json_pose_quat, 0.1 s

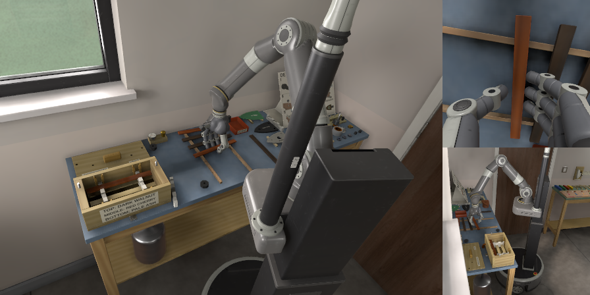R 506 216 27, -3 -2 -100, 88 48 -4, 29, tips 0 -27 176, 30 25 178, 0 25 179, -30 25 178. Base. Camera -500 416 866, 75 -17 -63, -13 -99 11
{"arm": {"position": [0.506, 0.216, 0.027], "rotation": [0.009, -0.508, -0.861, 0.015], "gripper": 0.029, "thumb": [0.000, -0.027, 0.176], "index": [0.030, 0.025, 0.178], "middle": [0.000, 0.025, 0.179], "ring": [-0.030, 0.025, 0.178]}, "base": [0.000, 0.000, 0.000]}

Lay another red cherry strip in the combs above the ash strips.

{"arm": {"position": [0.506, 0.215, 0.027], "gripper": 0.017, "thumb": [0.000, -0.021, 0.176], "index": [0.030, 0.020, 0.178], "middle": [0.000, 0.019, 0.179], "ring": [-0.030, 0.020, 0.178]}}
